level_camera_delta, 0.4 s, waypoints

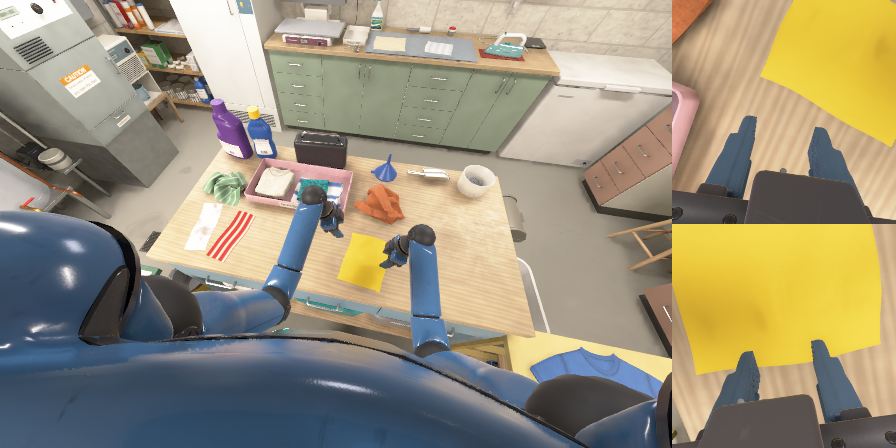R 187 788 335, -28 96 10, 32 -1 95, 48. L 12 731 435, 35 93 8, 0 8 -100, 48. Base. Camera 850, 0 85 53, 100 0 0

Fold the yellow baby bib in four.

R494523499500500500500 L534538461494525505500 B500500500
